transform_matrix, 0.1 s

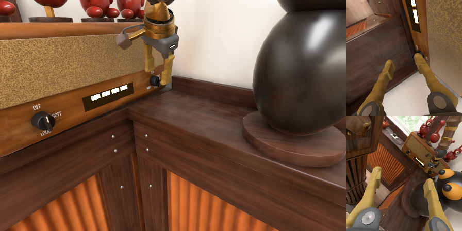R 401 -56 267, -30 87 -39, 86 43 29, 100. L 543 408 98, 32 37 -87, 5 91 41, 48. Camera 165 57 215, 71 56 -43, 62 -79 -1
right matrix: -0.417 0.857 -0.304 0.401 0.247 0.429 0.869 -0.056 0.875 0.287 -0.390 0.267; gripper: 0.100
left matrix: -0.947 0.046 0.318 0.543 0.169 0.913 0.372 0.408 -0.273 0.406 -0.872 0.098; gripper: 0.048

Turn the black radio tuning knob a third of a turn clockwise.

right matrix: -0.418 0.857 -0.303 0.401 0.247 0.428 0.870 -0.056 0.874 0.288 -0.390 0.267
left matrix: -0.845 0.361 0.395 0.560 0.512 0.761 0.398 0.412 -0.156 0.538 -0.828 0.100
